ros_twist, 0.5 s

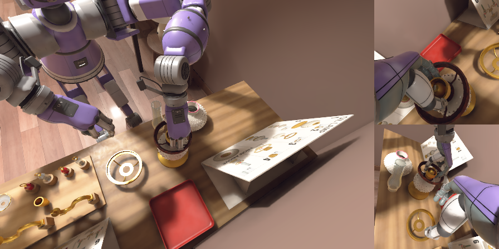R 451 -97 232, 0 0 -100, 72 69 0, 60, tips 15 9 124, 24 84 125, 7 84 125, -10 40 66. L 569 83 162, -16 7 -98, -89 41 18, 43, tips 15 -17 124, 24 -75 125, 6 -75 125, -10 -42 57. Camera 778 -81 672, -36 38 -85, 65 76 7

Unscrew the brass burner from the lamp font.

right_twist: {linear: {x: 0.000, y: 0.000, z: 0.000}, angular: {x: 0.00, y: 0.00, z: 0.00}}
right_gripper: {position: 0.060}
right_thumb: {thumb_x: 0.000, thumb_y: 0.000, thumb_z: 0.000}
right_index: {index_x: 0.000, index_y: 0.000, index_z: 0.000}
right_middle: {middle_x: 0.000, middle_y: 0.000, middle_z: 0.000}
right_ring: {ring_x: 0.000, ring_y: 0.000, ring_z: 0.000}
left_twist: {linear: {x: 0.000, y: 0.001, z: 0.001}, angular: {x: -0.01, y: -0.01, z: 2.10}}
left_gripper: {position: 0.028}
left_thumb: {thumb_x: 0.000, thumb_y: 0.000, thumb_z: 0.000}
left_index: {index_x: 0.000, index_y: 0.000, index_z: 0.000}
left_middle: {middle_x: 0.000, middle_y: 0.000, middle_z: 0.000}
left_ring: {ring_x: 0.000, ring_y: -0.003, ring_z: -0.003}
